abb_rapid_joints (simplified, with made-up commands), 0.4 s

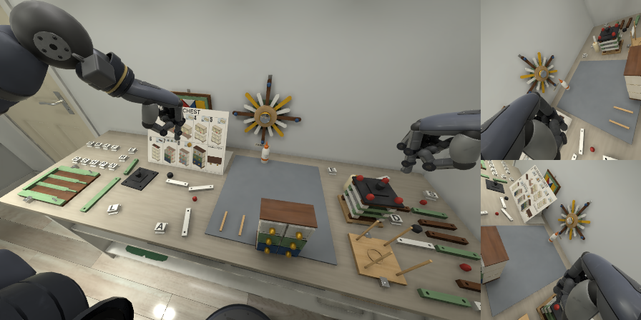R joints 125 74 -89 121 107 -78 17, 420 -250 365, 0 0 -100, 82 57 0, 0, tips 21 44 80, 17 47 124, 6 44 75, -10 40 66, -22 38 60. L joints 132 74 -97 121 108 -76 17, 420 250 366, 0 1 -100, -82 57 0, 0, tips 21 -44 85, 17 -52 126, 6 -44 74, -10 -40 66, -23 -38 59. Torso joints 702. Base. Head 13 42. Camera 132 18 581, 73 17 -66, 22 -98 0
T_ROB_R: MoveAbsJ [124.7,73.8,-88.7,121.1,106.6,-78.3,17.1], v10, fine, tool0;
T_ROB_R: g_MoveTo 0.0;
T_ROB_R: Set_thumb [20.7,44.4,80.2];
T_ROB_R: Set_index [17.4,46.9,124.2];
T_ROB_R: Set_middle [6.2,43.7,74.7];
T_ROB_R: Set_ring [-9.9,40.4,66.3];
T_ROB_R: Set_little [-22.5,38.4,59.6];
T_ROB_L: MoveAbsJ [132.4,73.5,-97.2,121.1,107.7,-76.5,16.8], v10, fine, tool0;
T_ROB_L: g_MoveTo 0.0;
T_ROB_L: Set_thumb [21.2,-44.3,84.7];
T_ROB_L: Set_index [16.8,-52.5,125.7];
T_ROB_L: Set_middle [6.3,-43.5,74.2];
T_ROB_L: Set_ring [-10.0,-40.3,66.2];
T_ROB_L: Set_little [-22.5,-38.4,59.5];
Set_torso [702.3];
Set_base [0.0,0.0,0.0];
Set_head [12.8,41.6];

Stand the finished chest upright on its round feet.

T_ROB_R: Set_thumb [21.4,44.4,80.8];
T_ROB_R: Set_index [17.2,47.7,124.8];
T_ROB_R: Set_middle [6.2,43.4,74.8];
T_ROB_R: Set_ring [-10.0,40.2,66.5];
T_ROB_R: Set_little [-22.5,38.4,59.5];
T_ROB_L: g_MoveTo 68.7;
T_ROB_L: Set_thumb [15.5,10.0,124.0];
T_ROB_L: Set_index [15.3,-104.4,124.1];
T_ROB_L: Set_middle [6.1,-43.9,74.2];
T_ROB_L: Set_ring [-10.2,-40.0,66.6];
T_ROB_L: Set_little [-22.1,-38.6,59.7];
Set_base [0.1,0.0,0.0];
